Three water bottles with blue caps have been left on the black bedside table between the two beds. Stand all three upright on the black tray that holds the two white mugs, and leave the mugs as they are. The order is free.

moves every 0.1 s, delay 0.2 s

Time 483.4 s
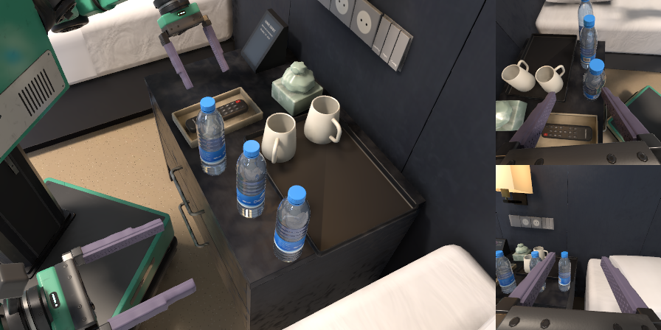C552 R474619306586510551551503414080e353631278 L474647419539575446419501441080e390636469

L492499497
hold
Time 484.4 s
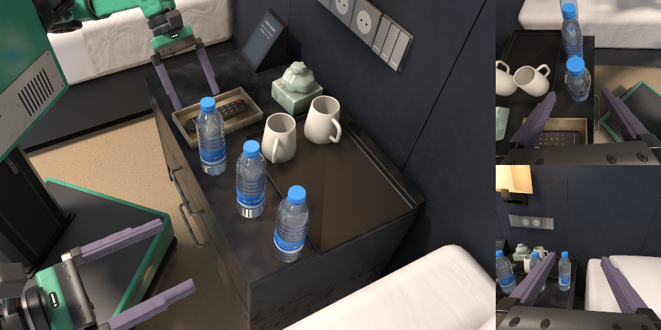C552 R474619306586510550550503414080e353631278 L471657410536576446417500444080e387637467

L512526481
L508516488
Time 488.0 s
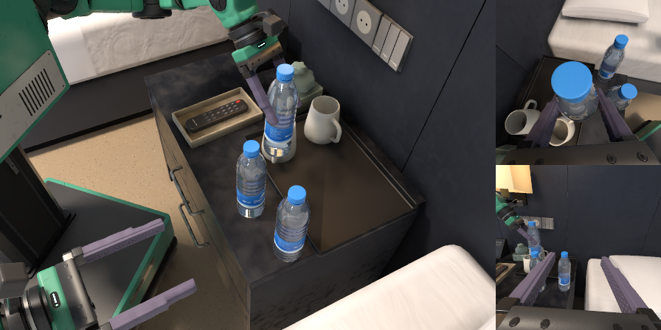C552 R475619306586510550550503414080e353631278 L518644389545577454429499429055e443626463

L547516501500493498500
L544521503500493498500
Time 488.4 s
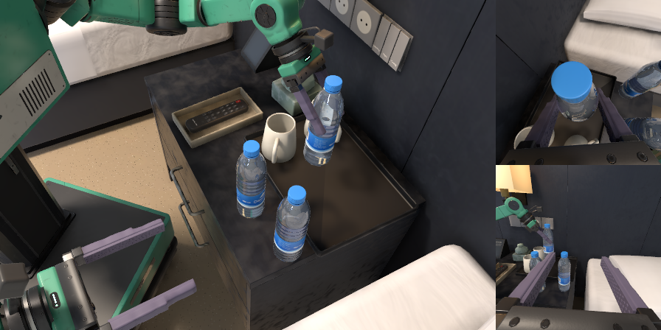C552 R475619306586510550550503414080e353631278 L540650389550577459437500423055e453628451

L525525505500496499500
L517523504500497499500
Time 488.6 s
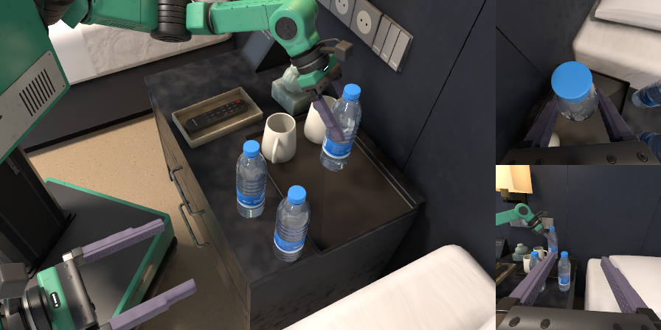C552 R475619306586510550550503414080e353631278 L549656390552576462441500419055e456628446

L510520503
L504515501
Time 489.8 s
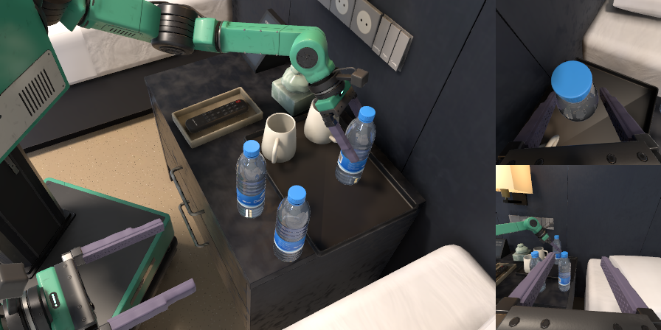C552 R474619306586510551551503414080e353631278 L558671392554576464445500417080e458629439

L488484507
L481473513e491502520
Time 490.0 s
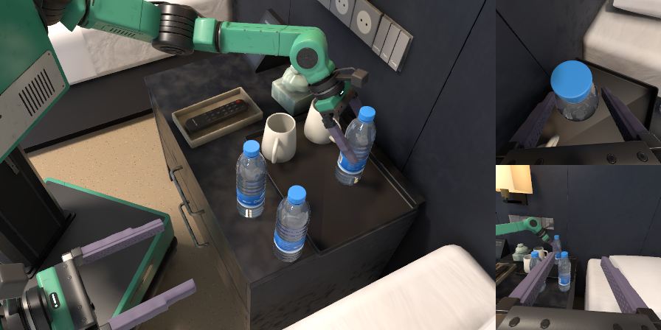C552 R474619306586510551551503414080e353631278 L558671392554576464445500417080e458629439

L475465517500501500500
L467464516500503501500
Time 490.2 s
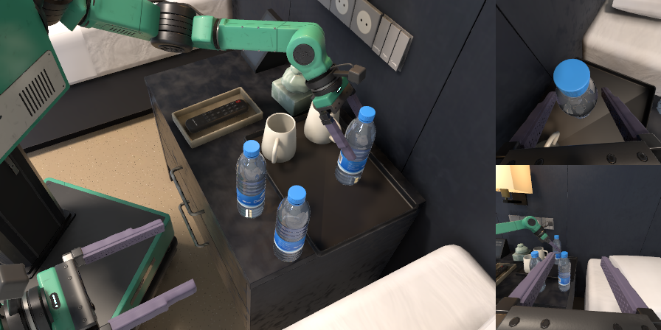C552 R475619306586510551551503414080e353631278 L556668393554576464445500417080e456630442

L459469510500505501500
L453477503500507500500
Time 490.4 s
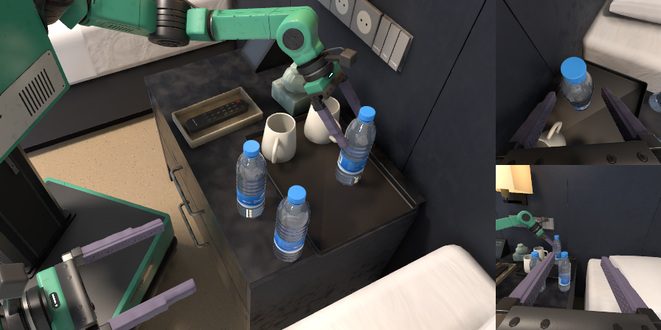C552 R474619306586510551551503414080e353631278 L551660397555575464444500417080e453630448

L449483498500508500500
L447487494500507501500
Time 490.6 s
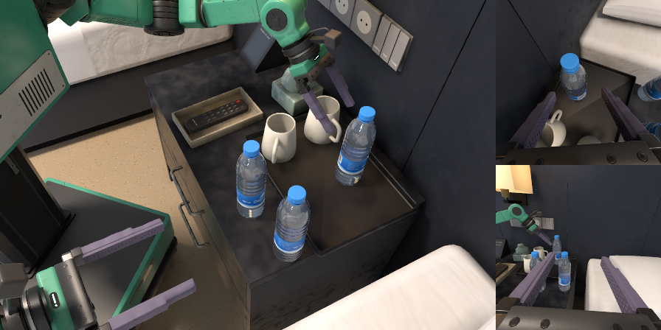C552 R474619306586510551551503414080e353631278 L542654399553575462442500419080e449629455

L446491491499507501500e478492523
L446493488499508501500
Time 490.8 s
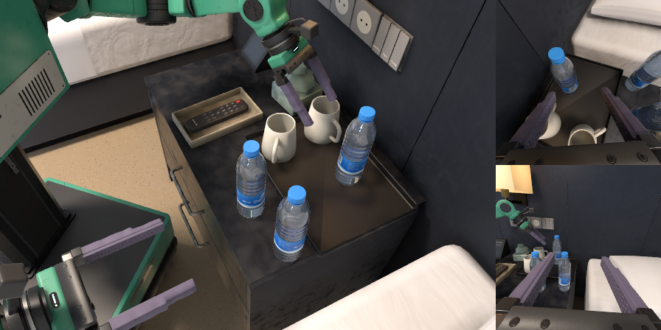C552 R474619306586510551551503414080e353631278 L531650399552575459437501422080e444627463

L447495487500508501500
L448496486500507501500e481493513
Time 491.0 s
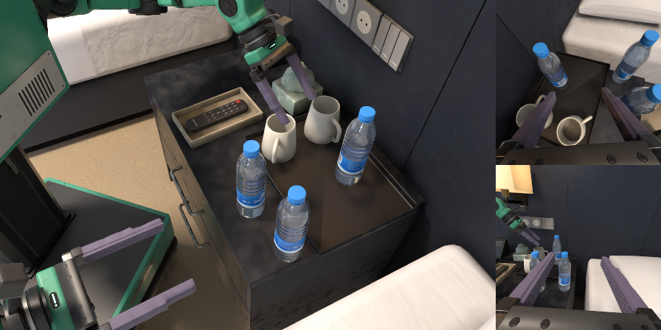C552 R474619306586510551551503414080e353631278 L519648397550575457434501425080e438625468

L448497485500507501500e481502508
L454498486500506501500
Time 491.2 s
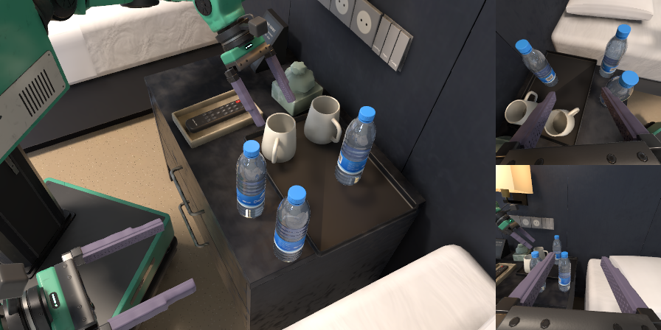C552 R474619306586510551551503414080e353631278 L508647394548575454430501429080e433622472

L466499489500504501500
L479499493500503501500
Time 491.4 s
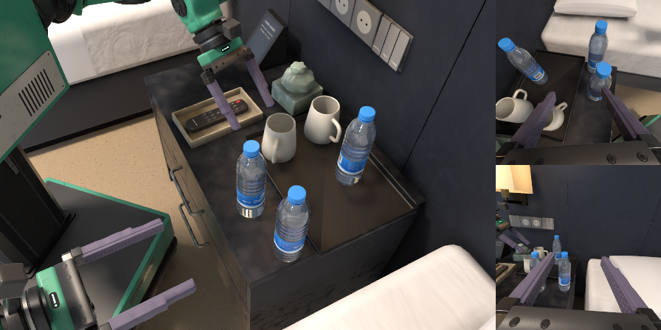C552 R474619306586510551551503414080e353631278 L497646390545575452426501432080e429623474

L491499497
hold
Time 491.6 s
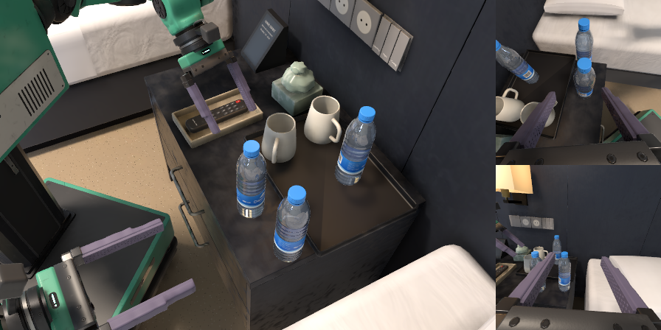C552 R474619306586510551551503414080e353631278 L489646387544575450424501435080e426624475

hold
hold
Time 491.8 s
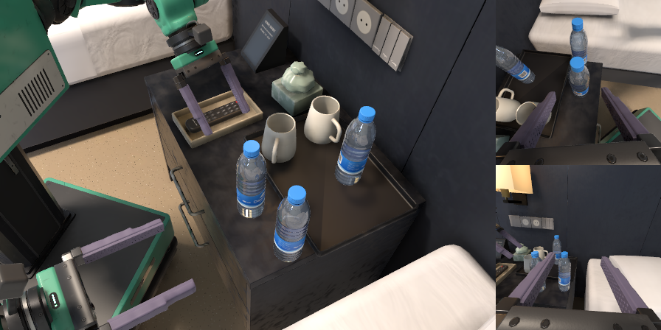C552 R474619306586510551551503414080e353631278 L487646387543575450424500436080e426624475

hold
hold
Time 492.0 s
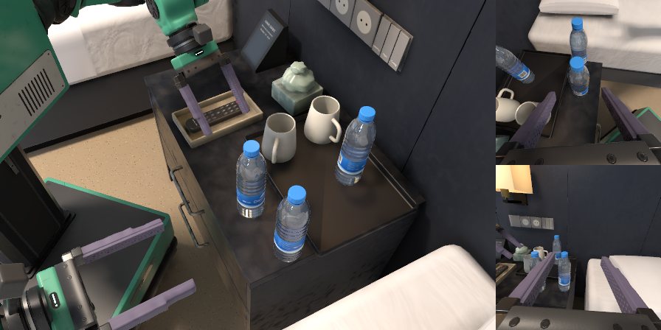C552 R474619306586510551551503414080e353631278 L487646387542575450423500436080e426624475

L499499501
hold
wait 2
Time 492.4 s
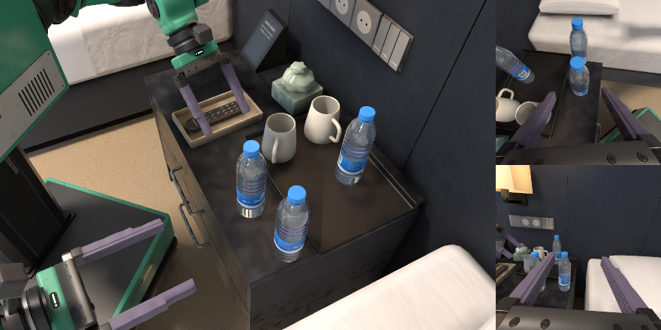C552 R474619306586510551551503414080e353631278 L487646387542575450423500436080e426624475

L504510493
L510522486
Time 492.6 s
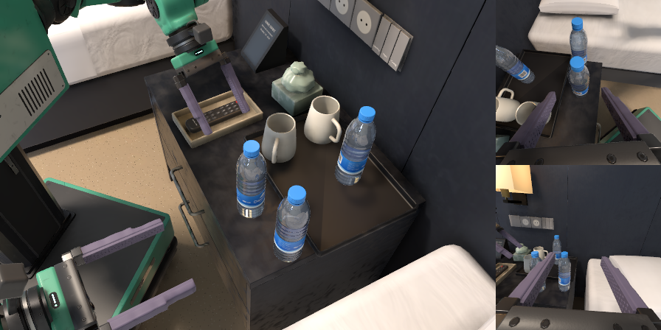C552 R474619306586510551551503414080e353631278 L487646387542575450423500436080e426624475

L517530480499499499500e515512487
L521536476e514527478
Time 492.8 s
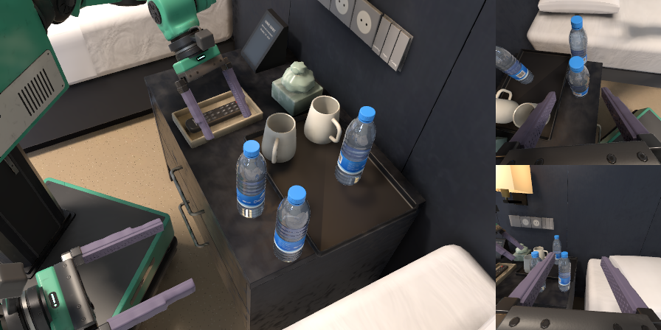C552 R474619306586510550550503414080e353631278 L488649385542576450423500436080e427624475

L521537474
L519535475
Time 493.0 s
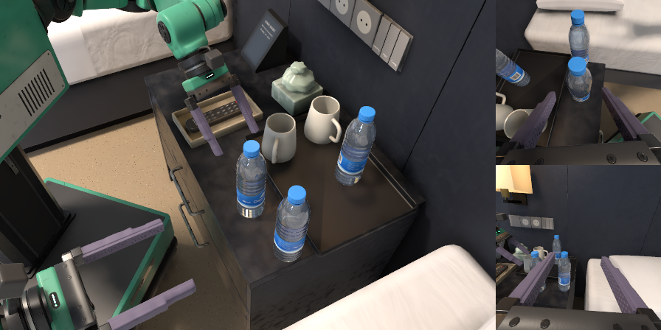C552 R474619306586510550550503414080e353631278 L493656380543575450424500435080e431626472

L514526480
L509517487
